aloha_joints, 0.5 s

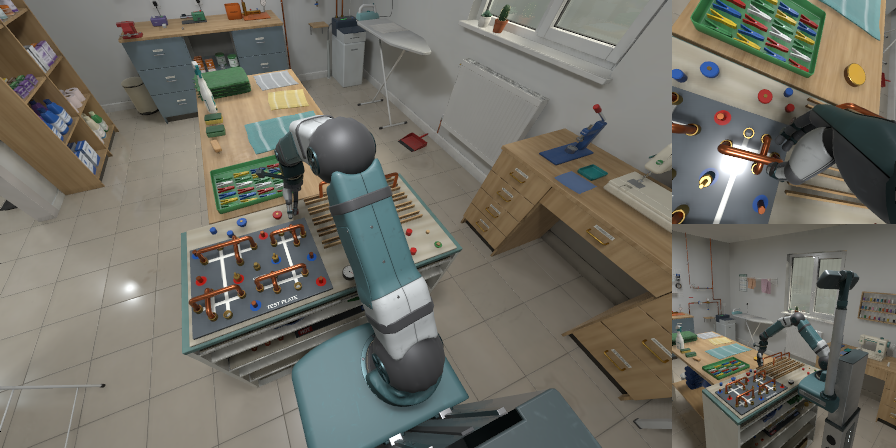R joints -6 40 88 47 29, 598 88 140, -49 24 -84, 78 -30 -54, 28, tips 15 25 125, 24 69 126, 7 69 126. Torso joints 727. Base. Head -21 51. Camera 11 146 792, 58 -22 -78, -35 -94 0
[-0.108, 0.695, 1.544, 0.821, 0.499, 0.30, 0.015, 0.025, 0.125, 0.024, 0.069, 0.126, 0.007, 0.069, 0.126, 0.727, 0.000, 0.000, 0.000, -0.360, 0.896]

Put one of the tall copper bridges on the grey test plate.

[0.069, 0.688, 1.554, 0.841, 1.053, 0.29, 0.015, 0.025, 0.124, 0.024, 0.069, 0.126, 0.007, 0.069, 0.126, 0.727, 0.000, 0.000, 0.000, -0.360, 0.896]
